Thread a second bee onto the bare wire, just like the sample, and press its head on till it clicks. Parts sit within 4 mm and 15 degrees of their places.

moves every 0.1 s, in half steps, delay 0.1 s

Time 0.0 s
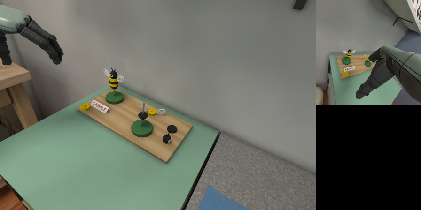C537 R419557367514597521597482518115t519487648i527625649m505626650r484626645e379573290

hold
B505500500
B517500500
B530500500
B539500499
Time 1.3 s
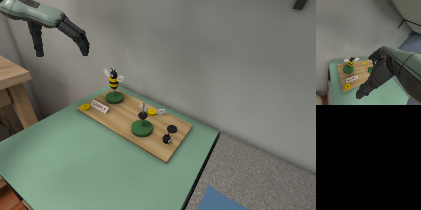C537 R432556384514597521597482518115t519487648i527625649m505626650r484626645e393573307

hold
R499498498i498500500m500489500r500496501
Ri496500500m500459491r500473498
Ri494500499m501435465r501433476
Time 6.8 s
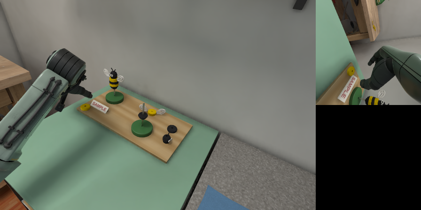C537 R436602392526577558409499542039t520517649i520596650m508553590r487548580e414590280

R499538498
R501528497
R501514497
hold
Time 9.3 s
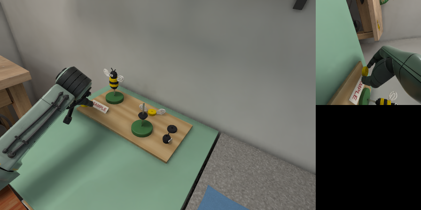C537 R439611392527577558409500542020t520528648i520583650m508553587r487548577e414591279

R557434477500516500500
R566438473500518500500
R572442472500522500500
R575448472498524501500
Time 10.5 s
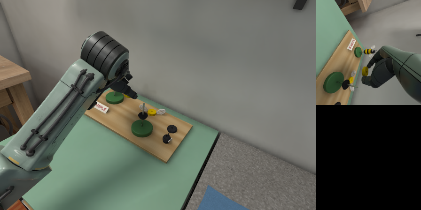C537 R487582373549577540437500578020t520529648i520583650m508553586r487548577e432583278

R541502483502506499500
R528506489501506497500
R519512492
hold
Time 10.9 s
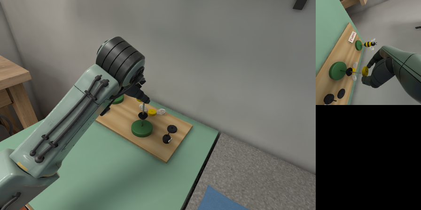C537 R496583369551577538441500581020t520529648i520583650m508553586r487548577e435582276

R502502499500500500500
hold
hold
R498502501
R498506501
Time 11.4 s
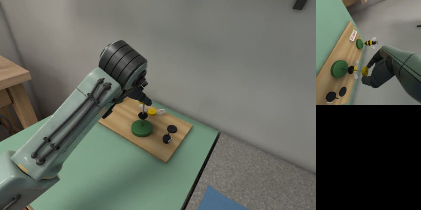C537 R498584369552577537441500581020t520529648i520583650m508553586r487548577e436583276

R500508500
R500506500
R500506500
R500506500
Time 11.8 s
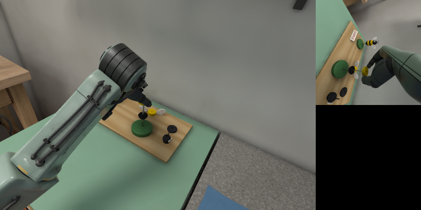C537 R498586369552577537441500581020t520529648i520583650m508553586r487548577e435583276

R500506500t499502500
R500506500
R500510500i500498500
R500516500
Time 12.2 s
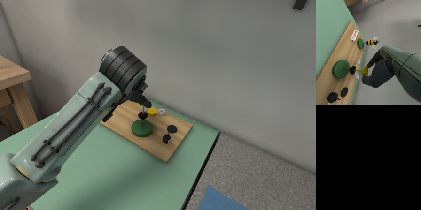C537 R498587369552577537441500581019t519529648i520583650m508553586r487548577e435583275

R500522500
R500528500
R500530500
R500528500
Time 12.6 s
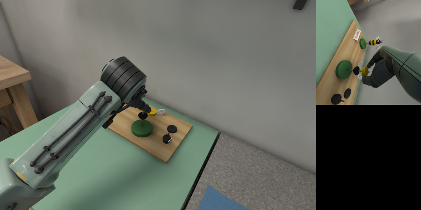C537 R498593369552577537441500581019t519529648i520583650m508553586r487548577e433585274

R499524498
R500520500
R500514500
R500508500
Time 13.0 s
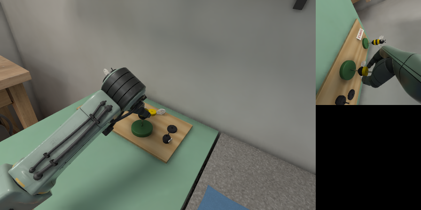C537 R498598369552577537441500581019t519529648i520583650m508553586r487548577e432586273

R500504500
hold
hold
hold
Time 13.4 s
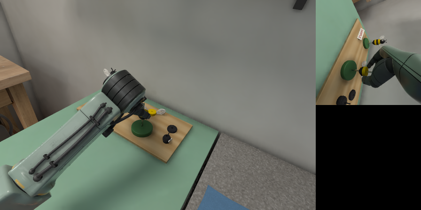C537 R498599369552577537441500581019t519529648i520583650m508553586r487548577e431587272

R500498500t500501500i500499500
R500496500t500499500i500500501
R500496500i500501500
R500494500t500499500
R503482501t500499500i500501499
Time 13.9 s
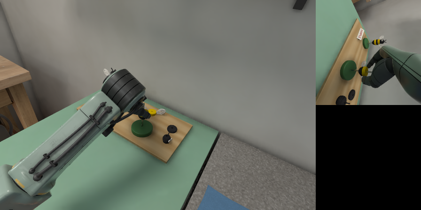C537 R498598369552577537441500581021t519528649i520584651m508553586r487548577e432587272

R509468499500498500500t500498500i500502500
R531458499502496499500t500495500i499505500
R552458499502494496500t500492500i499508500m500500502r500500501
R577474500504492495500t500489500i499510500r500500502
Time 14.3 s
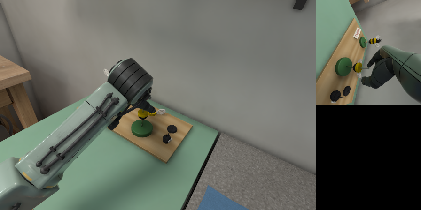C537 R502590369552576539440500580026t519525649i520587650m508553586r487548577e435584274

R591498500506490494500t500492500m500500502
R583532498506488494500t500496500i500504500m500500502r500500502
R564560499506488494500
R539572498506490494500
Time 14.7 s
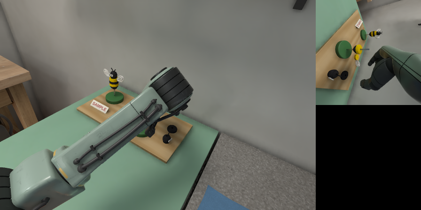C537 R520593369551573546433500574039t519516649i519596650m508553589r487548579e447575275

R521570498506492494500
R509562499504494495500
R503552498
R501540497501498497500
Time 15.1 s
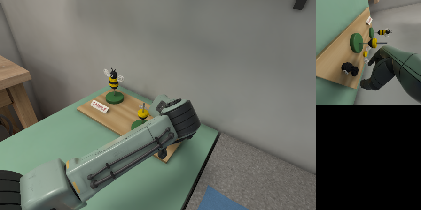C537 R525608369550569551429500570039t519516649i519596650m508553589r487548580e449574274

R500528500
R500514500
hold
hold
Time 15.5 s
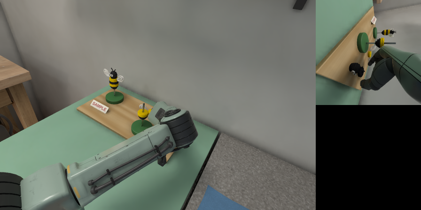C537 R525613369551569552428500570039t519516649i519596650m508553589r487548580e449574273

hold
R502508503t500505500i500496500
R504518507t500506500i500494500
R503520508t500506500
R504516507t500504500i500494499
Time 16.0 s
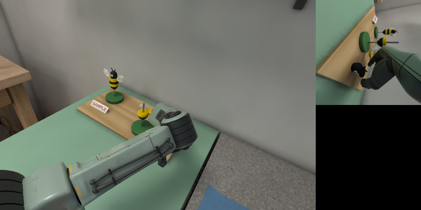C537 R525615370551569552428500570032t519521649i519592650m508553589r487548580e449574274

R505512504t501503500i501493500
R502508503t501503500
R501504502t500504500i500495500
R500502500t500504500i500494500
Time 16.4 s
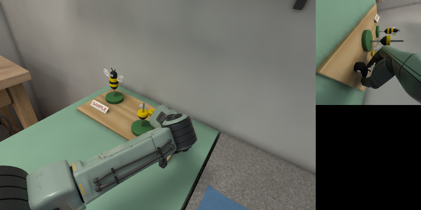C537 R526618371551569552428500570025t520525649i520585650m508553589r487548580e450572275

Rt500504500i501494500
Rt500501500i500498500
Rm500500499r500500499
Ri500499499m500500498r500500498
Rt500504499i500496499
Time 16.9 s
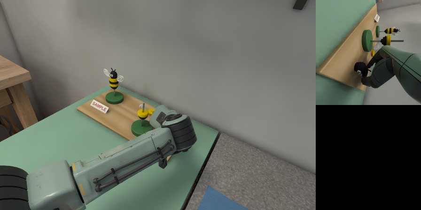C537 R526618371551569552428500570022t519526649i520582651m508553589r487548579e450572275

Rm500500498r500500498
R500496500
R500482500
R497464499500502500500
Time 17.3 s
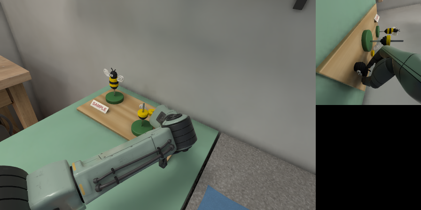C537 R526617371551569552428500570021t519527648i520582650m508553586r487548577e450572275

R493444500500504500500
R487430502500506500500
R477418501500508500500
R464414500500510500500
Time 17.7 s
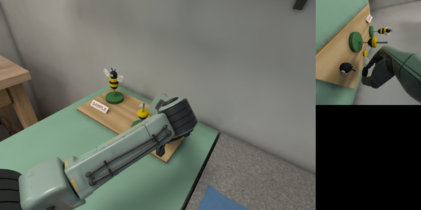C537 R524604371553569550431500572020t519527648i520581650m508553586r487548577e449574274

R448420498500512500500
R437428498500512500500
R430446498500510500500
R431464497500508500500
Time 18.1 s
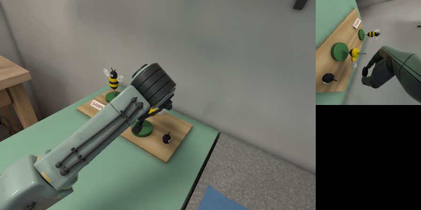C537 R512586370557568545438501578020t519528648i520581650m508553586r487548577e442580274

R438484497500506500500
R450498497500504500500
R461508499
R474510500t501502500
